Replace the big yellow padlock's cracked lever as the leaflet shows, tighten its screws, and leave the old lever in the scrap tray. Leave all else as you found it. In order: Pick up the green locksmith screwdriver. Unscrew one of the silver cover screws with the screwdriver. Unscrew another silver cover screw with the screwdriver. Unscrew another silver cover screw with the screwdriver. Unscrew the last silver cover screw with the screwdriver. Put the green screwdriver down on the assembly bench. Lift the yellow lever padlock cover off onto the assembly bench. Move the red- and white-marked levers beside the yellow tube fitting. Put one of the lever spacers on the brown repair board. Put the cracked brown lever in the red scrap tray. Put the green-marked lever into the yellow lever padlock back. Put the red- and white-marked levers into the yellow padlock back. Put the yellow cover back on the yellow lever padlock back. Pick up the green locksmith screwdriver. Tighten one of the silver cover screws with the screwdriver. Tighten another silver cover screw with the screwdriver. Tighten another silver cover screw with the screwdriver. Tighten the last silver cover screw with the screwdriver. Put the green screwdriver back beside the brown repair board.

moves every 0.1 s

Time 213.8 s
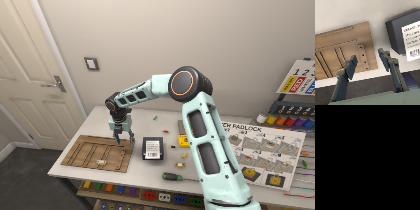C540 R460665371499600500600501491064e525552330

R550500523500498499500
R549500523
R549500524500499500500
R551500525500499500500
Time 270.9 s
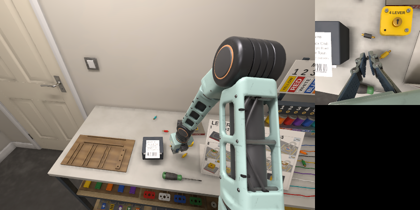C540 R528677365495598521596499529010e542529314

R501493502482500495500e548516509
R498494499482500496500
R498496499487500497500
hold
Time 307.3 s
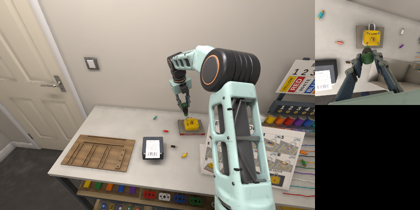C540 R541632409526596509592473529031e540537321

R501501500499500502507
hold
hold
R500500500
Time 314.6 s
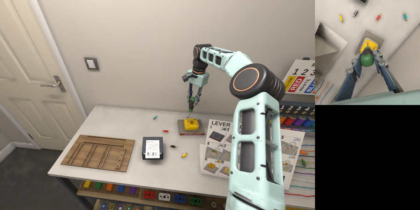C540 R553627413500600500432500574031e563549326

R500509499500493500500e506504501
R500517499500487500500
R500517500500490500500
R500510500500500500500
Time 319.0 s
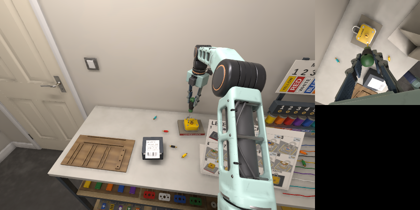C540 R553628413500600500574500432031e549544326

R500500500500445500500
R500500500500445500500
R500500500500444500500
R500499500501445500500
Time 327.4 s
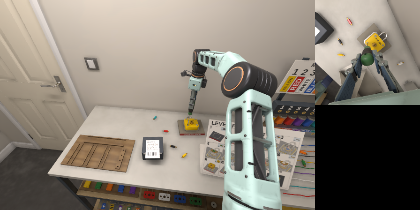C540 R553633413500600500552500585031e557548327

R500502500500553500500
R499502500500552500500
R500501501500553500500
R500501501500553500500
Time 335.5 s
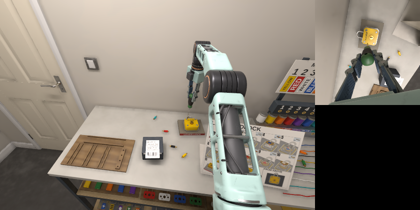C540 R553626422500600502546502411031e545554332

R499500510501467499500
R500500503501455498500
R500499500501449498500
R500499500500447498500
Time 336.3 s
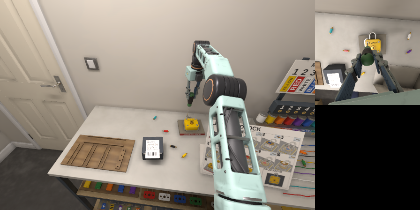C540 R553626424500600504595498531031e548558334

R500500500500447498500
R500500500500448498500
R500500500500447497500
R500500500500451498500
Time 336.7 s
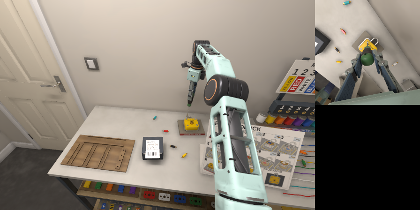C540 R553626424501600504543496590031e549559334

R499500500500470499500
R500500500
hold
hold
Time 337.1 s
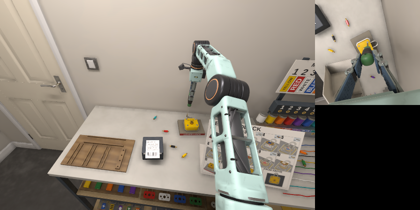C540 R553626424501600504518496598031e549559334

R500500500500479499500
R500500500500458498500
R500500500500452498500
R500500500500452498500
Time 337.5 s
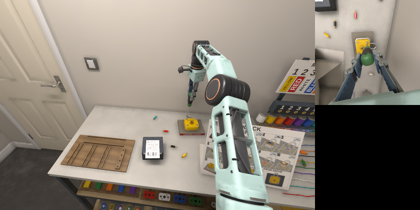C540 R553626424501600504470497595031e550559334

R500500500500451498500
R500501500500454499500
R500508501501465499500
R501514501501477499500
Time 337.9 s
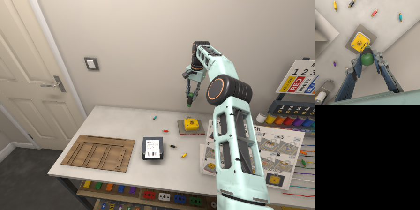C540 R553628425500600504418498557031e552559334

R500514501500488499500
R500511500500500500500
R500505500500522501500
R500502500500543502500
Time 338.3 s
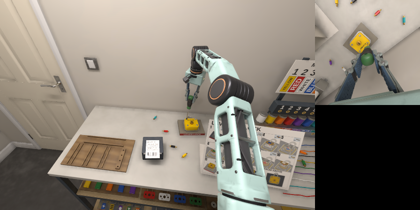C540 R553632425501600504416498554031e553560334

R500502501500552502500e499502501
R500502500500555502500
R500502500500555503500
R500502501500555503500
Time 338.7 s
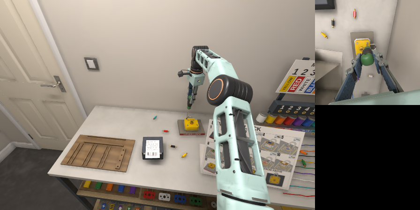C540 R553632425500600504488496599031e552560334

R499502501500554502500
R499502501500554502500
R500502501500554502500
R500502501500554503500
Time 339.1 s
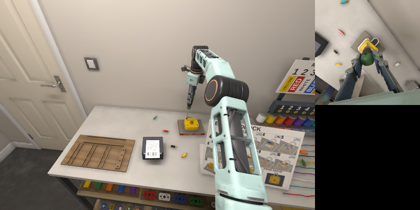C540 R553632425501600504556497583031e549560335

R500502501500554502500
R499502501500554502500
R500502501500554502500
R500502501500555502500
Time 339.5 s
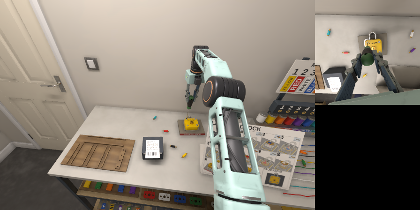C540 R553632425500600503599499516031e548560335

R500502501500554502500
R500502500500553502500
R500502500500554502500
R500502501500555502500
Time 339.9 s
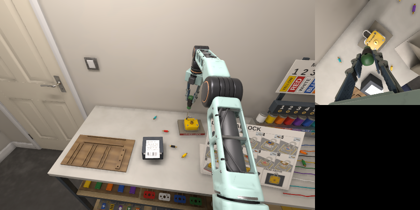C540 R553632425500600504573503432031e546560335

R500502501500554502500
R500502501500553502500
R500501501500554502500
R500501501500554501500
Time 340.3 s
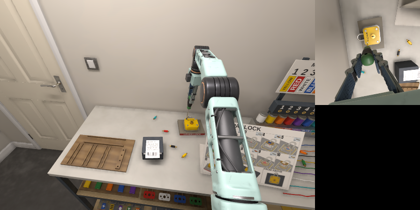C540 R553632425499600504500504400031e544560335

R499501500500554501500
R500501500500554502500
R500501500500555502500
R500501501500549502500
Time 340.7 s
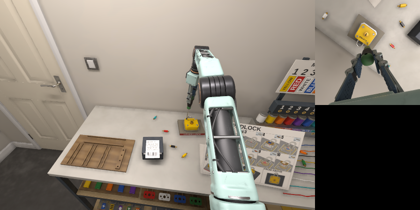C540 R553632425500600504427503431031e542559335

R500500501500527501500
R500497501500503500500
R500488500500495499500
R500480500500492499500
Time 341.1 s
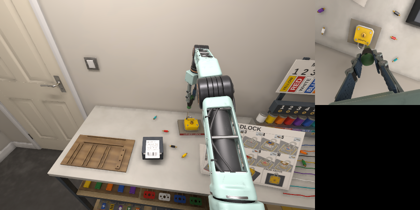C540 R553630425500600504415502447031e541559334

R500485500500475499500
R500495500500456498500
R500500500500447498500
R500500500500445498500
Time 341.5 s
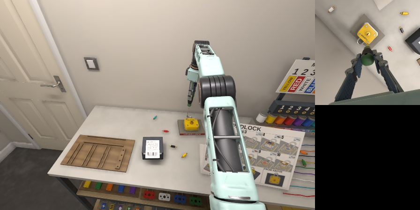C540 R553626425501600504457504410031e543559335

R500500500500445498500
R500500500500445498500
R500499499500445498500
R500500499500445498500
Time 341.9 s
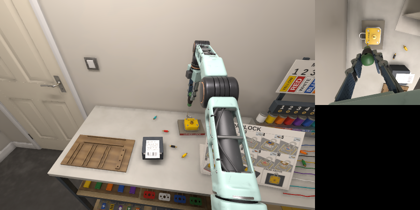C540 R553626425500600504537503407031e544559335

R500500500500444498500
R500500500500444498500
R500500500500446497500
R500500500500445497500
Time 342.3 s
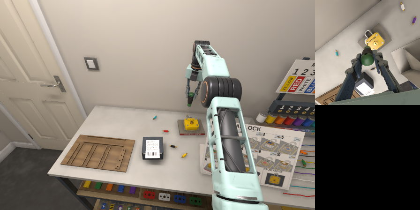C540 R553626425500600504594501466031e546560335

R500499500500445498500
R500500500500445498500
R500500500500445498500
R500500500500444498500
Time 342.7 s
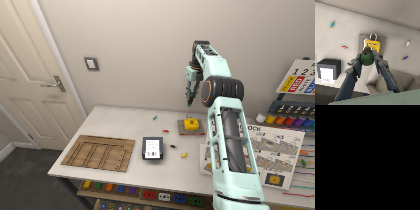C540 R553626425500600503588498547031e547560335

R500500500500445498500
R500499500501445498500
R500499500501445498500
R500499500500445497500
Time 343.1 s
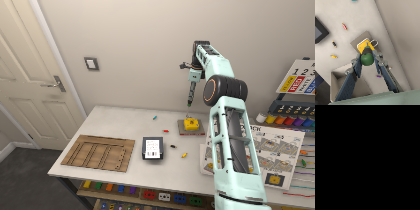C540 R553626425500600504524496597031e549559334

R500500500500445497500
R500500500500449498500
R500499500500468499500
R500500500500488500500
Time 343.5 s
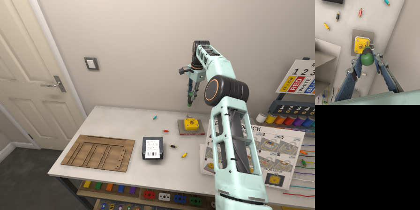C540 R553626425501600504460497591031e550560334

hold
hold
R500507500500492499500
R500515500500485499500
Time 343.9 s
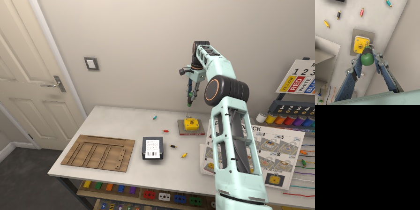C540 R553627425501600504451497587031e550560334

R500515500500489500500
R501510500501500500500
R500505499500522501500
R500501500500543502500
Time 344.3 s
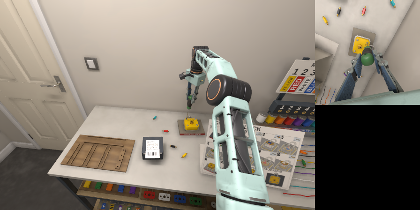C540 R553632425500600504455496589031e551560334

R499501500500553502500
R499501500500554502500
R500501500500554502500
R500501501500553502500
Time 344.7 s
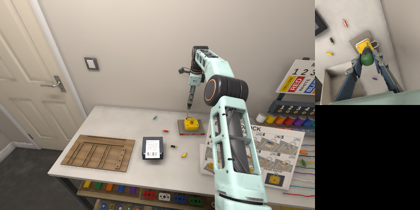C540 R553632425501600504533496594031e549559334

R500501501500554502500
R500501501500554502500
R500501501500554502500
R500501500501553502500
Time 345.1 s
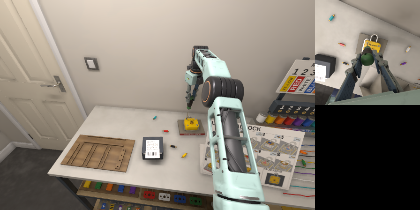C540 R553632425500600503591498541031e547560335

R500501500501554502500
R500501501500554502500
R500501502500554502500
R500501501500554502500
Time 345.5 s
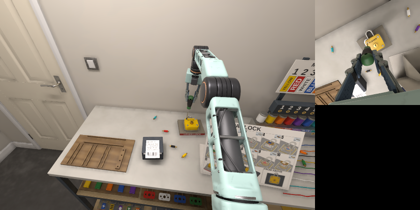C540 R553632425500600503592501462031e545560335

R501501500501554502500
R501501501500554502500
R500501501500553502500
R500501501500554501500
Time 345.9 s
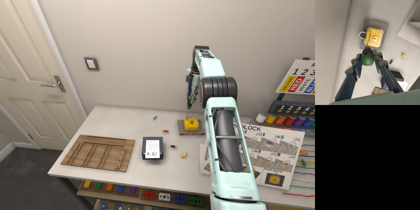C540 R553632425499600503535503407031e543559335

R500501500500554501500
R501501501500554502500
R501501501500554502500
R500501500500549501500
